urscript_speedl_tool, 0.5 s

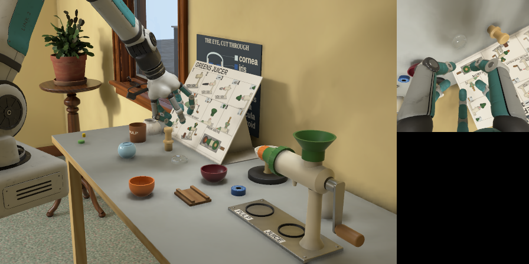R -62 372 1444, 38 88 27, 69 -47 55, 56, tips 0 -36 146, 34 -11 146, 21 29 146, -21 29 146, -34 -11 146. Base. Camera 532, 0 28 96, 100 0 0

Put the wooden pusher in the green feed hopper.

speedl(in_tool([0.115, 0.011, 0.035, 0.05, 0.09, -0.16]), a=5)
rq_move(165)
set_thumb([0.000, 0.000, 0.000])
set_index([0.000, 0.000, 0.000])
set_middle([0.000, 0.000, 0.000])
set_ring([0.000, 0.000, 0.000])
set_little([0.000, 0.000, 0.000])
set_base([0.000, 0.000, 0.000])
